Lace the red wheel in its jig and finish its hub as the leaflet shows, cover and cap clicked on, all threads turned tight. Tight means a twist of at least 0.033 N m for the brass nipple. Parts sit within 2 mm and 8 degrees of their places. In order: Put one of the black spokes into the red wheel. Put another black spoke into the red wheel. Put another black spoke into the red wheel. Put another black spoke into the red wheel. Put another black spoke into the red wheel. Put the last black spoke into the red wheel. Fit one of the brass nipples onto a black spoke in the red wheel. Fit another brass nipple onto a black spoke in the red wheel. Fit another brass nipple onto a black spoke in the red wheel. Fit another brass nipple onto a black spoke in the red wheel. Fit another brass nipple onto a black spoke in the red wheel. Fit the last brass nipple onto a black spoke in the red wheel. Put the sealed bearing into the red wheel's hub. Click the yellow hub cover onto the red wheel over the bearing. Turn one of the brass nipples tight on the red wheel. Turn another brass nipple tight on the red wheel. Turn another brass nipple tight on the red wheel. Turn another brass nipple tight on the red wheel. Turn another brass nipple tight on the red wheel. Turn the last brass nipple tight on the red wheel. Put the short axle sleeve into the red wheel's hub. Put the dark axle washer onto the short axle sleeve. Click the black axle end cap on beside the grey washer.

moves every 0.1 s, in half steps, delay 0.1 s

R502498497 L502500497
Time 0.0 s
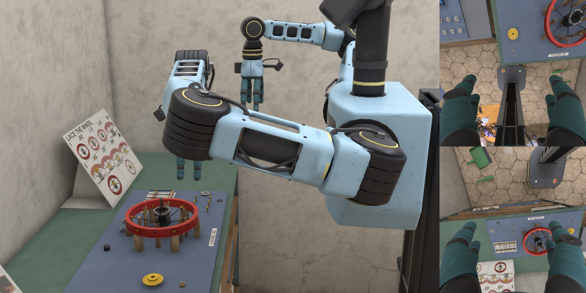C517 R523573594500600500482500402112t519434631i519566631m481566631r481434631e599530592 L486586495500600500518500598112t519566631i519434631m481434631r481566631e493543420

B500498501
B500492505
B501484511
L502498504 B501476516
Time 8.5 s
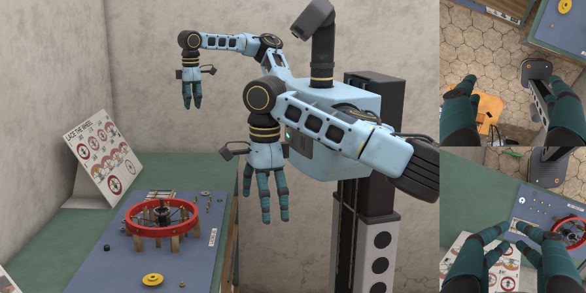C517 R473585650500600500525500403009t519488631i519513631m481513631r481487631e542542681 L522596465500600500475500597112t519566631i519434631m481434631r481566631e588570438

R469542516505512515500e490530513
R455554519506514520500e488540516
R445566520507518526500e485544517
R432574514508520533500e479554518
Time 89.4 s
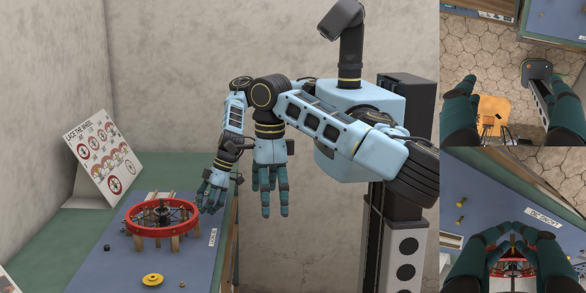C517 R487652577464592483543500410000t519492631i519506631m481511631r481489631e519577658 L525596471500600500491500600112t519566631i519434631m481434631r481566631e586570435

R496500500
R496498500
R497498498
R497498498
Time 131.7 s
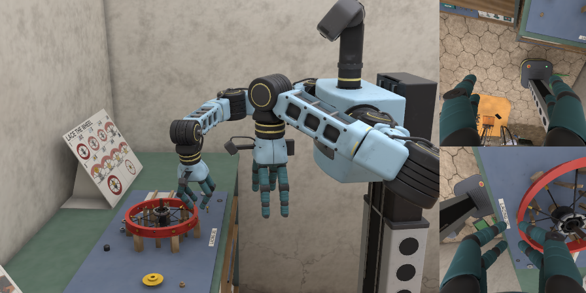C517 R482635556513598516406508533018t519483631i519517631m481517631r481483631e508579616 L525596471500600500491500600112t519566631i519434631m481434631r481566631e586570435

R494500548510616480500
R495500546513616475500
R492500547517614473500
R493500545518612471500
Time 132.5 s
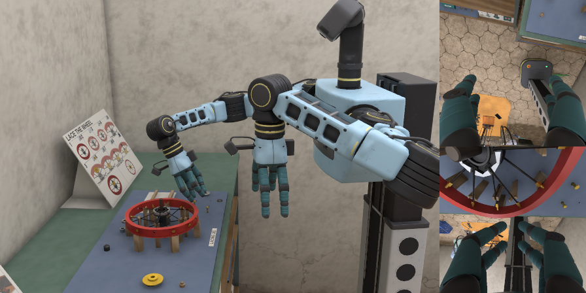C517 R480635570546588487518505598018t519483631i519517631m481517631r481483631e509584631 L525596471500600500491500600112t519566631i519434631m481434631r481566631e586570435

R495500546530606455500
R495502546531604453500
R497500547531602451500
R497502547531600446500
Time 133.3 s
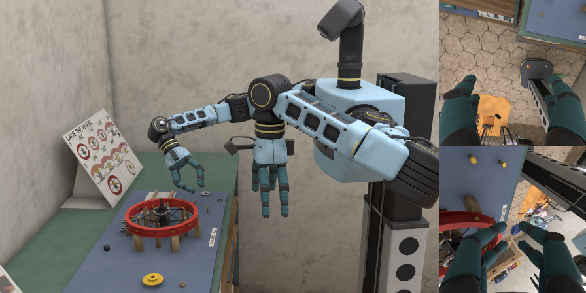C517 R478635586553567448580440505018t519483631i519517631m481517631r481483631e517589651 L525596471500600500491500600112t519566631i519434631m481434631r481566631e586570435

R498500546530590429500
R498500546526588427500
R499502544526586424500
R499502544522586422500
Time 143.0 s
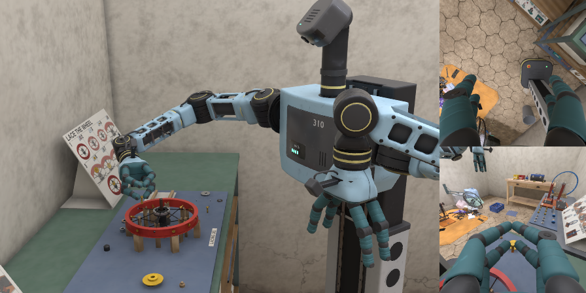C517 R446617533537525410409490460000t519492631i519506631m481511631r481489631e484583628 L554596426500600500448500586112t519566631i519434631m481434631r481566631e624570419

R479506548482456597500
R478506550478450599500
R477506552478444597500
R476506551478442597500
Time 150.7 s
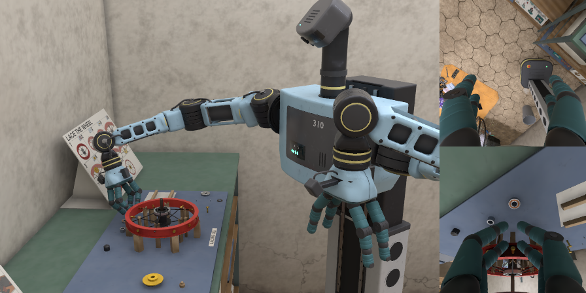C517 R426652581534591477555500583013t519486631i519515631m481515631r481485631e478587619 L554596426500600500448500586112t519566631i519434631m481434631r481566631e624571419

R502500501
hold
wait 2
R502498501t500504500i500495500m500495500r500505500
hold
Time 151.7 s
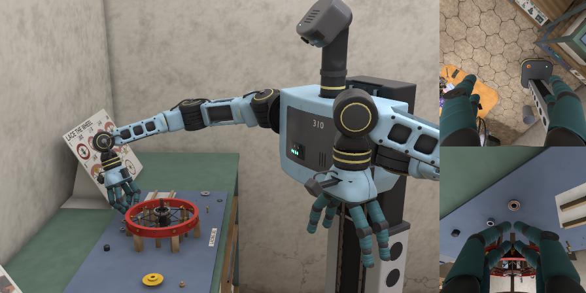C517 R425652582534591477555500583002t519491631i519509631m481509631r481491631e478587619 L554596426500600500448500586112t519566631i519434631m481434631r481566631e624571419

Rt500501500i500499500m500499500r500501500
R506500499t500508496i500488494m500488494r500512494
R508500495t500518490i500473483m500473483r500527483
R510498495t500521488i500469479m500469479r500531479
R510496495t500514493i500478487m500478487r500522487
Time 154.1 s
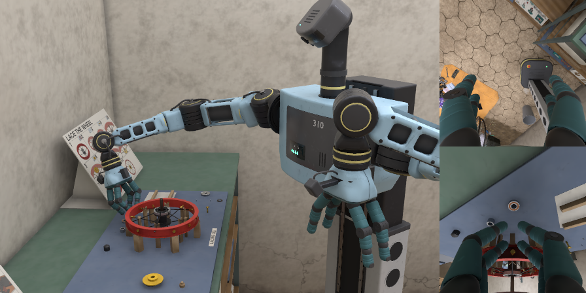C517 R425652582534591477555500583015t519485631i519516631m481516631r481485631e478587619 L554596426500600500448500586112t519566631i519434631m481434631r481566631e624571419

R499460502
R498426503
R501396503
R502374501
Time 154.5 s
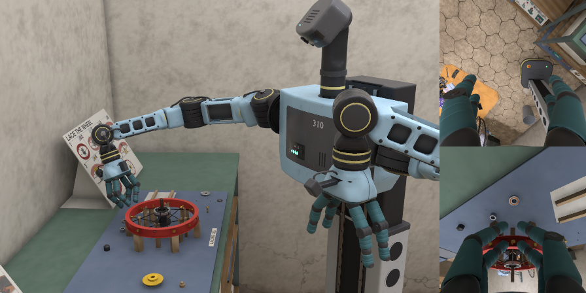C517 R425645582534591477555501583013t519486631i519515631m481515631r481485631e478585619 L554596426500600500448500586112t519566631i519434631m481434631r481566631e624571419

R503364499
R503374499
R503398499
R503432499
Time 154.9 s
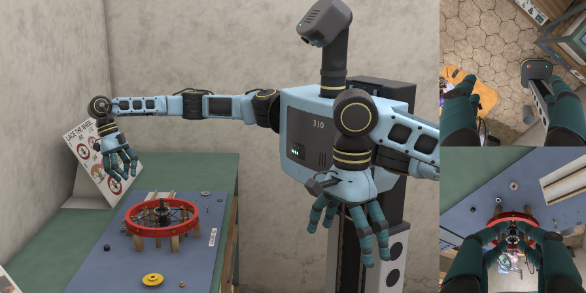C517 R424623582533591477555501583013t519486631i519515631m481515631r481485631e478580621 L554596426500600500448500586112t519566631i519434631m481434631r481566631e624571419

R503464499
hold
hold
hold
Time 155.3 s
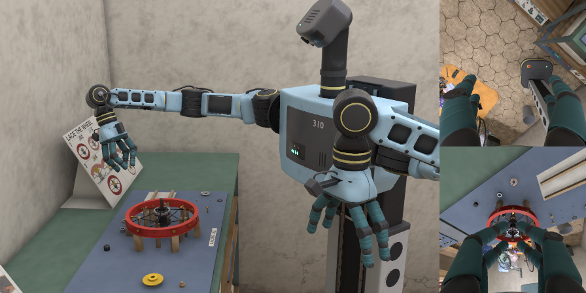C517 R424617582534591477555501583013t519486631i519515631m481515631r481485631e477578620 L554596426500600500448500586112t519566631i519434631m481434631r481566631e624571419

B500500499
B501502493
B503507480
B506512465
B509516452
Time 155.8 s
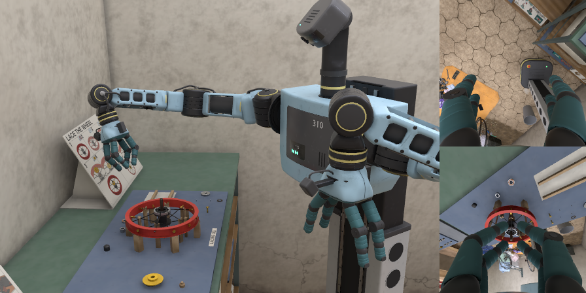C517 R426617585533591476557501582013t519486631i519515631m481515631r481485631e480578621 L551596426500600500450500587112t519566631i519434631m481434631r481566631e621571417

B511519442
B512521434
B513522429
B514523427
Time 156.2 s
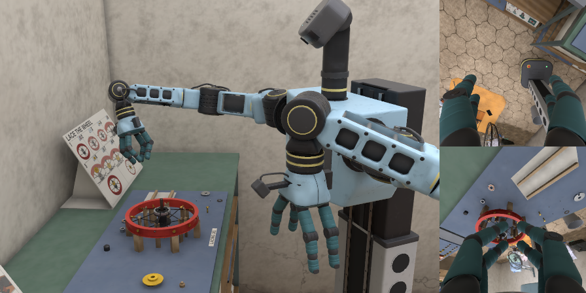C517 R435617601529591471570500571013t519486631i519515631m481515631r481485631e494578628 L532596423500600500466500594112t519566631i519434631m481434631r481566631e600571403

B513523428
B512522432
B511520440
B509516450
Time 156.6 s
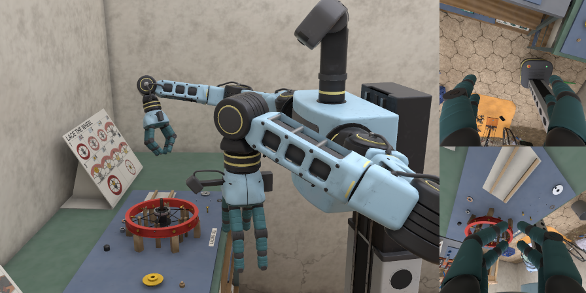C517 R453617621521591465585500552013t519486631i519515631m481515631r481485631e519578634 L505596425500600500489500599112t519566631i519434631m481434631r481566631e563571389

B507512462
B505508475
hold
hold
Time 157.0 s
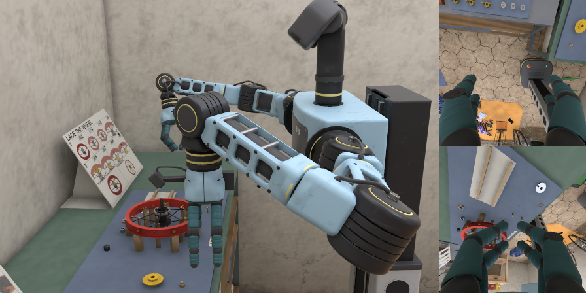C517 R462617628517591463590500543013t519486631i519515631m481515631r481485631e527578634 L493596428500600500499500600112t519566631i519434631m481434631r481566631e551571387

hold
hold
hold
hold
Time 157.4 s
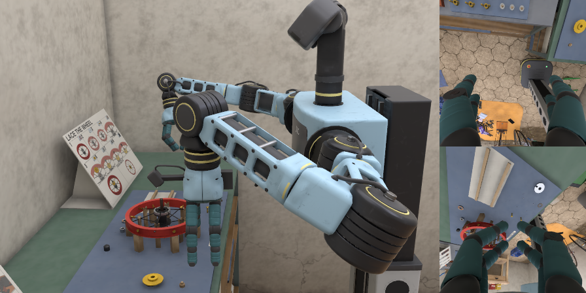C517 R462617629518591463590501544013t519486631i519515631m481515631r481485631e527578634 L494596428500600500499500600112t519566631i519434631m481434631r481566631e551571387

R507506493497518489500t500497500i500502500m500502500r500498500
R515512488493540477500
R523522481489564460500t500498500m500502500
R527528475487582449500
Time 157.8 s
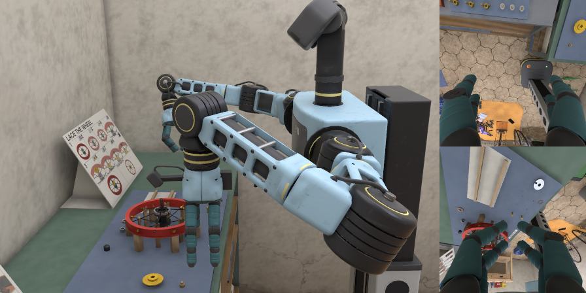C517 R463618627519590460593496535016t519484631i519516631m481516631r481484631e527578634 L494596428500600500499500600112t519566631i519434631m481434631r481566631e551571387

R530532471486590439500
R531532470486592432500
R532530471486590428500
R532530471488588424500
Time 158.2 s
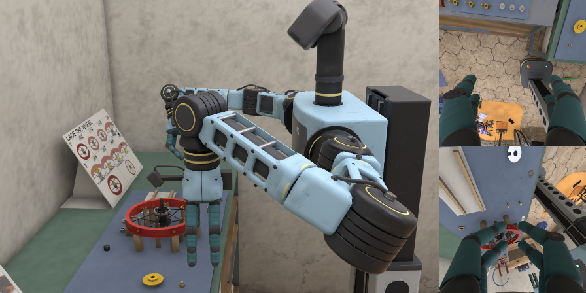C517 R467623622522579442593465488018t519483631i519517631m481517631r481483631e529581635 L494596428500600500499500600112t519566631i519434631m481434631r481566631e551571387

R530530471489584423500
R530532471490582418500
R530532471489578415500
R531530472489576411500
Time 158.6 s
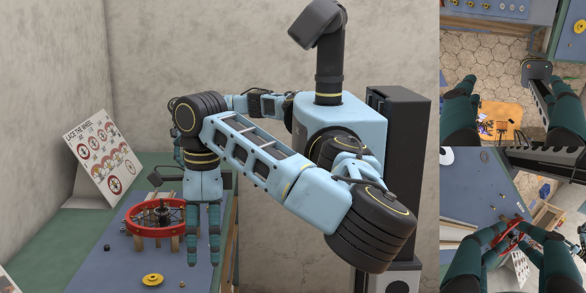C517 R472628617521564426552428453018t519483631i519517631m481517631r481483631e534583637 L494596428500600500499500600112t519566631i519434631m481434631r481566631e551571387

R531530472490572409500
R531530472490570407500
R530530471490566407500
R530530471489564404500
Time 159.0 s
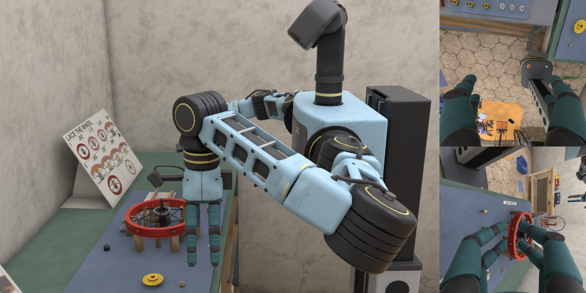C517 R477633612515549414485415449018t519483631i519517631m481517631r481483631e539584638 L494596428500600500499500600112t519566631i519434631m481434631r481566631e551571387

R530528471488562401500
R530528471487560400500
R530528471485556399500
R530530474484552401500
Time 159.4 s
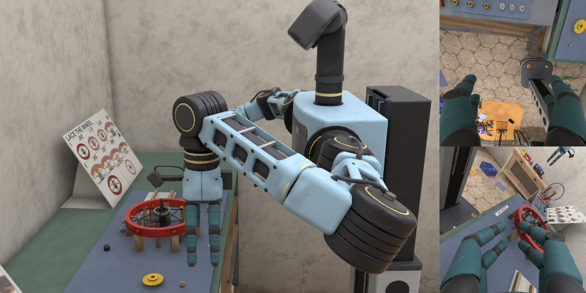C517 R481638607506536407425440472018t519483631i519517631m481517631r481483631e544583640 L494596428500600500499500600112t519566631i519434631m481434631r481566631e551571387

R527532475480546407500
R524534480479538421500
R516538486483526447500
R510542492
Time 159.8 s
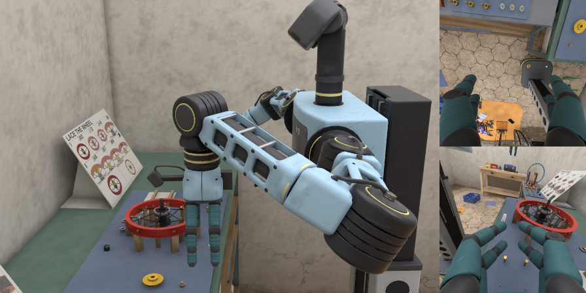C517 R485643602496524403401488502018t519483631i519517631m481517631r481483631e547583640 L494596428500600500499500600112t519566631i519434631m481434631r481566631e551571387

R505542496
R503540499
R501526498
hold
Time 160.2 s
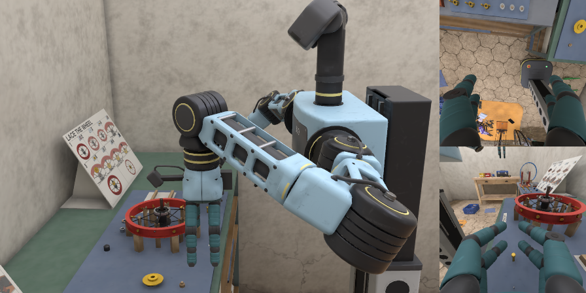C517 R486651602493521402400500508018t519483631i519517631m481517631r481483631e544588639 L494596428500600500499500600112t519566631i519434631m481434631r481566631e551571387

hold
R503500499
hold
hold
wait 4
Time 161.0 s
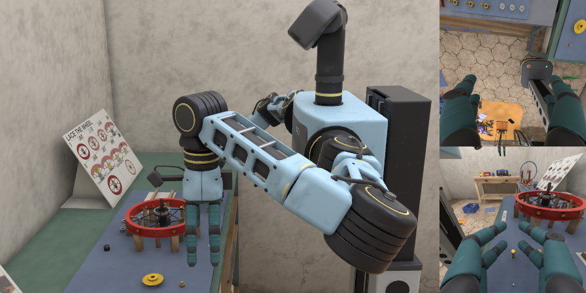C517 R486652602493521403400500507018t519483631i519517631m481517631r481483631e544588639 L494596428500600500499500600112t519566631i519434631m481434631r481566631e551571387

hold
R500506500
R500514500
R500520500498500499500
R503522499e485512493
R503518499e487508494
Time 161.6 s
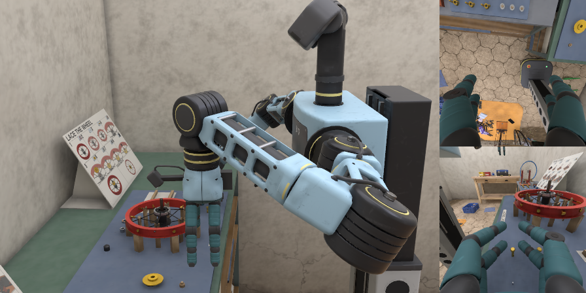C517 R486654602493521402400500507018t519483631i519517631m481517631r481483631e542591638 L494596428500600500499500600112t519566631i519434631m481434631r481566631e551571387

R503512499
R501506498
hold
hold
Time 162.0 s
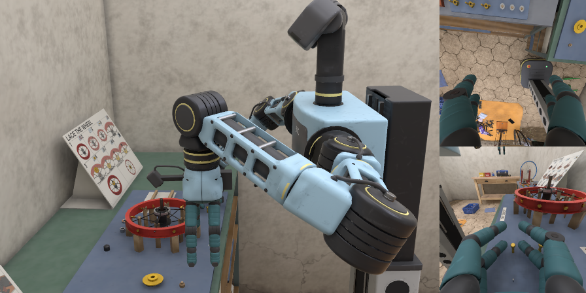C517 R486657602493520402400501507018t519483631i519517631m481517631r481483631e541591638 L494596428500600500499500600112t519566631i519434631m481434631r481566631e551571387

Rt500505500i500494500m500495500r500506500
hold
Rt500505500i500494500m500495500r500506500
Rt500505500i500494500m500495500r500506500
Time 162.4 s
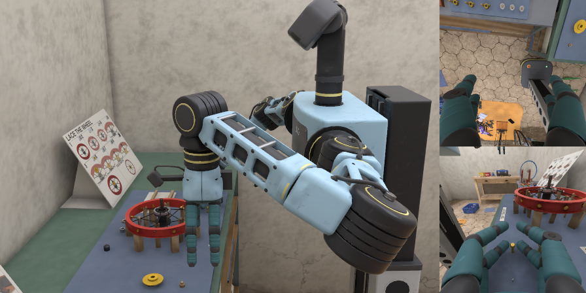C517 R486657602493520402400500507008t519488631i519512631m481513631r481488632e541591638 L494596428500600500499500600112t519566631i519434631m481434631r481566631e551571387

Rt500505500i500494500m500495500r500506500
Rt500505500i500494500m500499500r500501500
Rt500505500r500501499
Rt500501499i500498498m500496498r500505497
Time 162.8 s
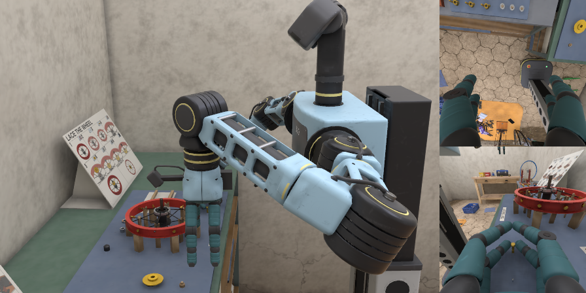C517 R486657602493520402400500507000t519492631i519507632m481512632r481489632e541591638 L494596428500600500499500600112t519566631i519434631m481434631r481566631e551571387

Ri500498498r500506498
hold
hold
hold
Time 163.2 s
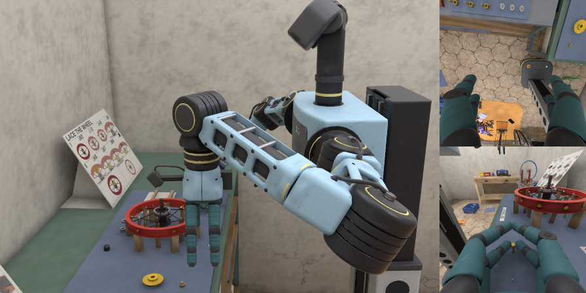C517 R486657602493520402400500507000t519492631i519506631m481512631r481490632e541591638 L494596428500600500499500600112t519566631i519434631m481434631r481566631e551571387

R503486499
R503470499
R503444499
R503420499
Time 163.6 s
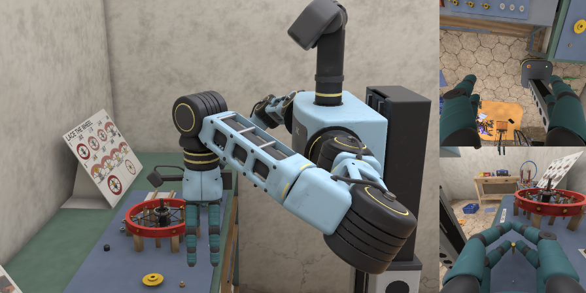C517 R486654602493521402400500508000t519492631i519506631m481512631r481490632e542590638 L494596428500600500499500600112t519566631i519434631m481434631r481566631e551571387

R501388498501498503500
R499368494501498510500
R493368481504494535500
R489384465505488564500
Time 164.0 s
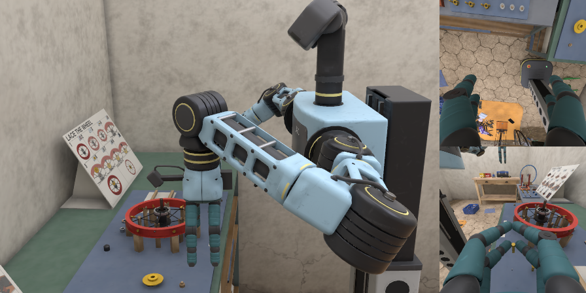C517 R485632601492522403400494506000t519492631i519506631m481512632r481490632e552578641 L494596428500600500499500600112t519566631i519434631m481434631r481566631e551571387

R481424451501480590500
R476462440495476607500
R474488436490472614500
R472498438487470616500
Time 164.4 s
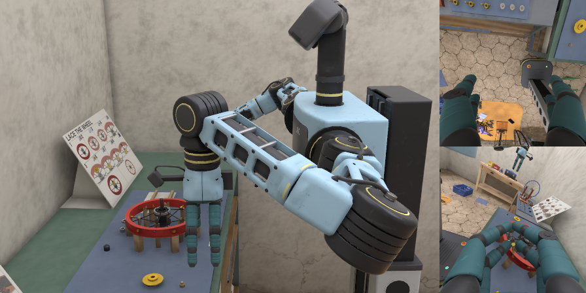C517 R482623593493518402415447496000t519492631i519506631m481512632r481490632e554576641 L494596428500600500499500600112t519566631i519434631m481434631r481566631e551571387

R474500439487466616500
R474500439485462615500
R474500439484460613500
R473498441483460612500e425544472
